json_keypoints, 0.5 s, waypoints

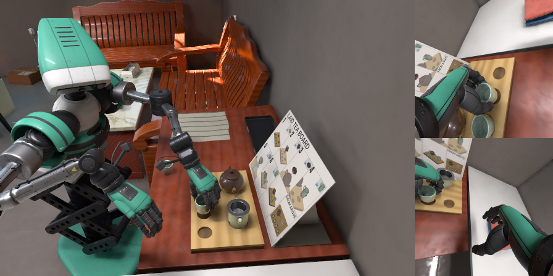R 513 -380 183, 0 5 -100, 97 -22 -1, 74, tips 15 2 125, 21 91 126, 4 91 125, -12 92 121, -27 93 108. L 624 -189 79, 1 1 -100, -84 55 0, 46, tips 16 -15 125, 21 -75 126, 4 -77 126, -12 -70 122, -27 -72 109. Base. Camera 833 -862 803, -22 81 -55, 97 23 -4
{"right": {"points": [512.9, -385.9, 302.9, 467.7, -369.4, 183.4, 559.1, -390.5, 182.7], "thumb": [15.0, 2.3, 124.7], "index": [20.9, 91.0, 125.8], "middle": [4.0, 91.3, 125.3], "ring": [-12.2, 91.7, 121.3], "little": [-27.2, 93.1, 107.8]}, "left": {"points": [623.4, -190.7, 198.8, 596.4, -171.4, 78.8, 651.7, -207.3, 78.7], "thumb": [15.6, -15.0, 124.8], "index": [21.0, -75.2, 125.9], "middle": [3.9, -76.5, 125.5], "ring": [-12.2, -70.0, 122.0], "little": [-27.5, -71.8, 109.2]}, "base": [0.0, 0.0, 0.000]}

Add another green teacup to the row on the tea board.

{"right": {"points": [513.0, -385.6, 303.0, 467.9, -369.2, 183.5, 558.9, -390.1, 182.8], "thumb": [15.2, 2.0, 124.7], "index": [20.9, 90.8, 125.8], "middle": [3.9, 91.9, 125.3], "ring": [-12.2, 91.5, 121.3], "little": [-27.2, 93.1, 107.9]}, "left": {"points": [624.6, -193.4, 175.9, 599.1, -173.6, 56.2, 651.6, -207.7, 55.7], "thumb": [14.9, -17.9, 124.5], "index": [20.9, -73.9, 125.8], "middle": [3.9, -75.8, 125.4], "little": [-27.4, -71.7, 109.2]}, "base": [-0.1, 0.0, 0.000]}
